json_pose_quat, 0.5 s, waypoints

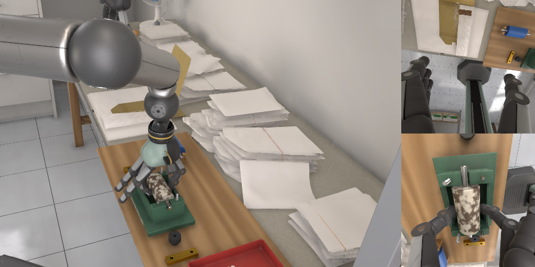R 493 -293 78, -1 -1 -100, -100 7 1, 39, tips 0 -30 145, 23 101 131, 0 27 147, -23 99 133. L 544 133 320, 0 0 -100, 0 -100 0, 126, tips 0 76 145, 23 -74 147, 0 -74 147, -23 -74 147. Base. Camera 174 -1005 726, 43 73 -53, 88 -48 6
{"right": {"position": [0.493, -0.293, 0.078], "rotation": [0.005, 0.682, -0.731, 0.000], "gripper": 0.039, "thumb": [0.000, -0.030, 0.145], "index": [0.023, 0.101, 0.131], "middle": [0.000, 0.027, 0.147], "ring": [-0.023, 0.099, 0.133]}, "left": {"position": [0.544, 0.133, 0.320], "rotation": [0.001, -1.000, 0.000, 0.001], "gripper": 0.126, "thumb": [0.000, 0.076, 0.145], "index": [0.023, -0.074, 0.147], "middle": [0.000, -0.074, 0.147], "ring": [-0.023, -0.074, 0.147]}, "base": [0.000, 0.000, 0.000]}

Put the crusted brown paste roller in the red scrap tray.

{"right": {"position": [0.493, -0.294, 0.115], "rotation": [0.005, 0.682, -0.731, 0.001], "gripper": 0.023, "thumb": [0.000, -0.014, 0.140], "index": [0.023, 0.089, 0.140], "middle": [0.000, 0.003, 0.139], "ring": [-0.023, 0.089, 0.140]}}
